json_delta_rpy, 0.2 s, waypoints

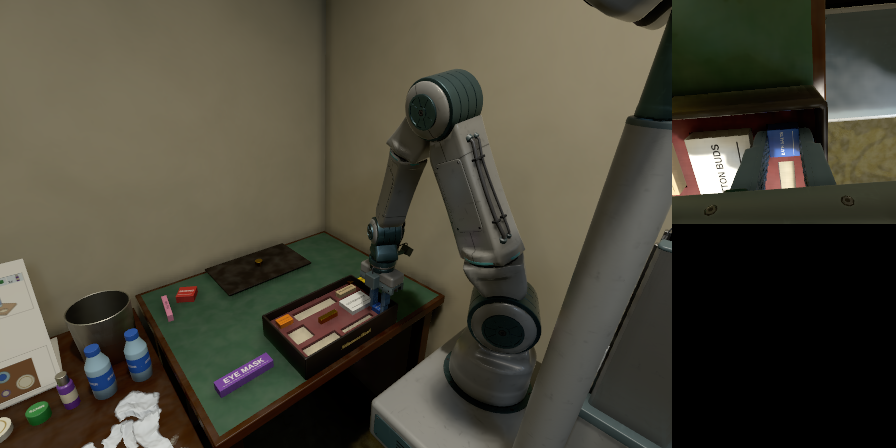R 372 -20 56, 0 0 -100, -100 -1 0, 26. Base. Camera -130 566 638, 69 -59 -41, -64 -77 2

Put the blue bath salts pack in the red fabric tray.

{"arm": {"position": {"x": -0.1, "y": 0.1, "z": 0.0}, "rotation": {"roll": -0.1, "pitch": 0.1, "yaw": 0.0}, "grip": 0.27}}
